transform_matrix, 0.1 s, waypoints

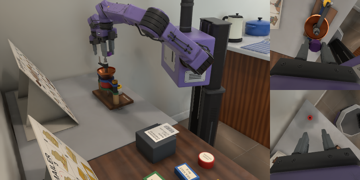R 504 -344 175, -4 -13 -99, -96 27 0, 40. L 456 13 276, 0 -1 -100, -79 -62 0, 36. Base. Camera 489 1142 613, -13 -89 -44, -99 16 -2
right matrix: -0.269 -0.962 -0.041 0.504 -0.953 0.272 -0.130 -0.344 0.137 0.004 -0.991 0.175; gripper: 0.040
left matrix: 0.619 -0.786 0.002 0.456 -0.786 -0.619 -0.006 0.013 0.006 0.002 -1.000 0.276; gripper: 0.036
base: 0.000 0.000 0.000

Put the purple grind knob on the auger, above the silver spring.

right matrix: -0.338 -0.939 -0.057 0.502 -0.927 0.343 -0.149 -0.381 0.160 0.002 -0.987 0.115
left matrix: 0.620 -0.785 0.001 0.457 -0.785 -0.620 -0.007 0.014 0.006 0.003 -1.000 0.276; gripper: 0.026
base: 0.000 0.000 -0.001
